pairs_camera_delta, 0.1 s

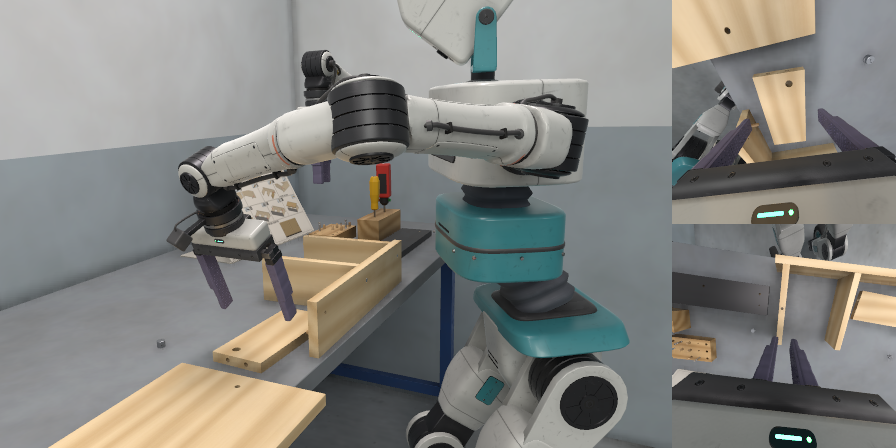R -33 -110 1307, 3 98 21, -46 20 -87, 22. L -136 138 940, 21 83 52, -88 -8 48, 124. Base. Camera 420, -3 -98 -21

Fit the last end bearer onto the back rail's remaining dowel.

R: position x=+0 y=+0 z=+0 | L: position x=+0 y=+7 z=+1 rotation rx=+0.0 ry=+0.1 rz=+0.2 | base forward=+0 left=+0 turn_left=+0.0
